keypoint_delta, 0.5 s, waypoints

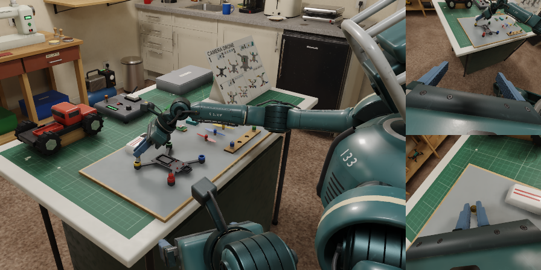R -208 593 953, -69 72 -7, -9 1 100, 15. L 1 406 394, -27 58 76, 94 1 33, 110. Base. Camera 674, 0 48 87, 100 -1 0

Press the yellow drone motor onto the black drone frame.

R497510499499502516502501487 L500500500 B500500500
